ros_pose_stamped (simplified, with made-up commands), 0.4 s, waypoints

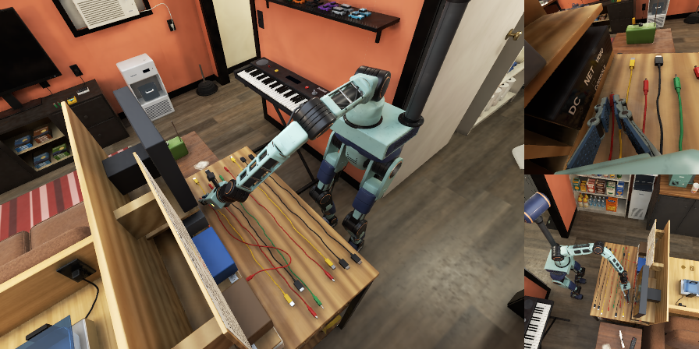R 700 -234 35, 30 -70 -65, -92 -39 0, 10. Base. Camera 800 487 889, -32 -58 -74, -80 59 -11
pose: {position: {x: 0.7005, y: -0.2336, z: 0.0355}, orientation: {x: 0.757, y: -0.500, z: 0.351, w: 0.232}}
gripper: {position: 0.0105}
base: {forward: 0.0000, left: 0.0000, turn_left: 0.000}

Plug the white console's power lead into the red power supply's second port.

pose: {position: {x: 0.6442, y: -0.2036, z: 0.0708}, orientation: {x: 0.807, y: -0.415, z: 0.373, w: 0.194}}
gripper: {position: 0.0000}
base: {forward: -0.0001, left: 0.0000, turn_left: 0.000}
